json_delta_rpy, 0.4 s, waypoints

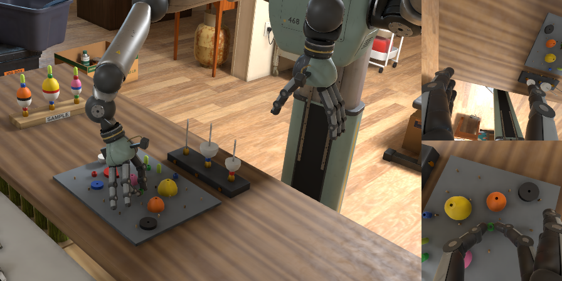R 626 -198 45, -11 48 -87, 98 22 0, 11, tips 0 -17 146, 23 92 138, 0 12 148, -23 93 137. L 528 190 345, 0 0 -100, 0 -100 0, 126, tips 0 76 145, 23 -74 147, 0 -74 147, -23 -74 147. Base. Camera 1559 603 844, -75 -47 -46, -57 82 8

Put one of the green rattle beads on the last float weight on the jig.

{"right": {"position": {"x": -40.8, "y": -10.4, "z": 69.8}, "rotation": {"roll": 0.3, "pitch": -0.1, "yaw": 2.0}, "grip": 0.00, "thumb": {"thumb_x": 0.0, "thumb_y": 5.4, "thumb_z": -2.0}, "index": {"index_x": 0.0, "index_y": -1.4, "index_z": 0.2}, "middle": {"middle_x": 0.0, "middle_y": -7.6, "middle_z": -3.0}, "ring": {"ring_x": 0.0, "ring_y": 2.9, "ring_z": -1.9}}, "left": {"position": {"x": -0.8, "y": 0.0, "z": 0.4}}}
